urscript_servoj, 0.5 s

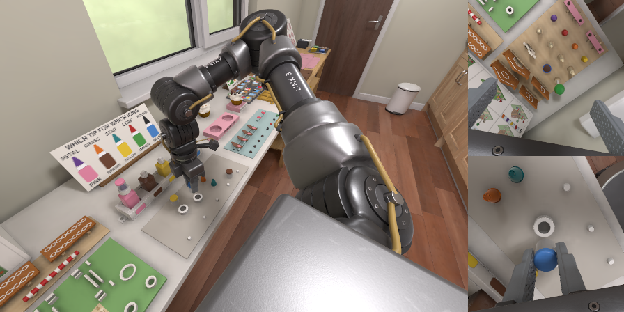R joints 117 42 -123 124 -67 9 91, 441 -293 84, -1 1 -100, -98 21 1, 24. L joints 156 37 -132 115 -75 46 -159, 421 320 332, 0 0 -100, -72 69 1, 110. Torso joints 677. Base. Camera 101 -67 554, 45 -59 -67, -79 -61 0
servoj([2.0362, 0.7282, -2.1519, 2.1665, -1.1614, 0.1498, 1.5819]) # right
rq_move(199) # right
servoj([2.7241, 0.6488, -2.3084, 2.0106, -1.3051, 0.8024, -2.7743]) # left
rq_move(0) # left
set_torso([0.677])
set_base([0.000, 0.000, 0.0000])

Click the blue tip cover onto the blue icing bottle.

servoj([2.1069, 0.7129, -2.2456, 1.6332, -1.2414, 0.3775, 1.0612]) # right
rq_move(222) # right
servoj([2.7239, 0.6497, -2.3092, 2.0108, -1.3052, 0.8015, -2.7750]) # left
set_base([0.000, 0.000, -0.0002])
